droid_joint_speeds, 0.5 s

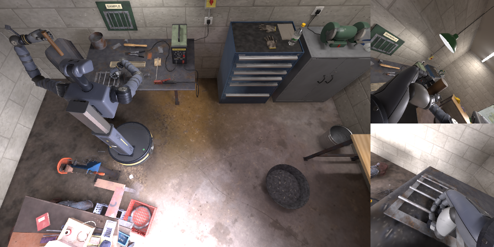R joints 62 4 -79 53 112 -67 -61, 486 110 806, -31 11 -94, -17 97 17, 0, tips 17 36 107, 19 54 108, 7 44 66, -10 41 59, -22 41 54. L joints 48 69 18 102 140 -79 71, 332 313 1419, -29 -96 0, -96 29 0, 21, tips 15 -28 124, 21 -65 125, 5 -65 125, -13 -64 121, -27 -61 109. Torso joints 681. Base. Camera -596 -772 2280, 41 6 -91, 12 -99 -1

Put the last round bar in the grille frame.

[0.00, -0.05, 0.01, -0.11, 0.01, -0.06, -0.09, 1.00, 0.000, 0.000, 0.000, 0.000, 0.000, 0.000, 0.000, 0.000, 0.000, 0.000, 0.000, 0.000, 0.000, 0.000, 0.000, 0.00, 0.00, 0.00, 0.00, 0.00, 0.00, 0.00, 0.93, 0.000, 0.000, 0.000, 0.000, 0.000, 0.000, 0.000, 0.000, 0.000, 0.000, 0.000, 0.000, 0.000, 0.000, 0.000, 0.000, 0.000, 0.000, 0.000]
